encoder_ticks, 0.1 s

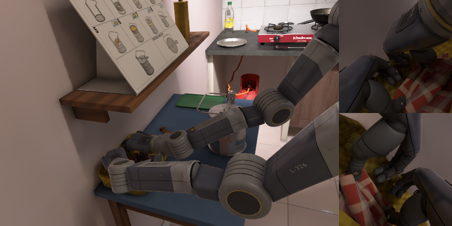R joints -22 41 -16 33 -69 -40 74, 707 -24 31, 52 -30 -80, 85 12 51, 29, tips 15 25 124, 23 69 125, 6 70 125, -10 40 66, -22 39 59. L joints -2 47 0 26 67 -41 -83, 708 51 29, 30 -30 -90, -65 63 -43, 30, tips 15 -25 124, 23 -70 126, 6 -69 125, -10 -40 66, -22 -39 59. Torso joints 611. Base. Camera 270 546 590, 37 -78 -50, -92 -37 -10
1794,2516,1862,2420,1258,1598,2895,29,15,25,124,23,69,125,6,70,125,-10,40,66,-22,39,59,2030,2587,2044,2348,2808,1580,1103,30,15,-25,124,23,-70,126,6,-69,125,-10,-40,66,-22,-39,59,611,0,0,2048

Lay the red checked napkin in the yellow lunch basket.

1796,2507,1872,2453,1282,1593,2853,38,16,17,125,24,69,125,7,69,125,-10,40,66,-21,39,60,2034,2578,2032,2388,2784,1570,1147,37,14,-17,125,23,-70,126,7,-70,125,-10,-40,66,-22,-39,59,611,0,0,2048
